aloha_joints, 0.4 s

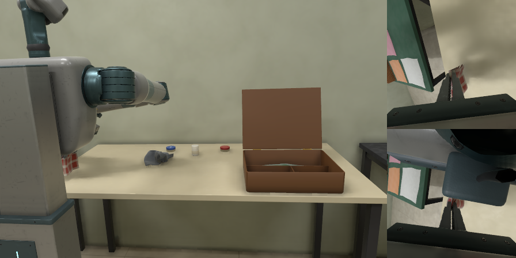R joints 81 7 -101 122 -124 60 -58, 399 184 128, 8 50 -86, 2 -87 -50, 4. L joints 92 22 -112 113 -91 100 91, 488 185 126, -7 50 -86, -2 -87 -50, 6. Torso joints 751. Base. Camera -837 -601 535, 97 13 -23, 12 -99 -4
[1.611, 0.385, -1.948, 1.973, -1.597, 1.744, 1.594, 0.05, 1.421, 0.119, -1.768, 2.122, -2.159, 1.053, -1.005, 0.03, 0.751, 0.000, 0.000, 0.000]

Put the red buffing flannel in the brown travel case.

[1.610, 0.377, -1.948, 1.967, -1.593, 1.749, 1.596, 0.03, 1.420, 0.126, -1.767, 2.128, -2.161, 1.050, -1.005, 0.04, 0.751, -0.001, -0.018, 0.000]
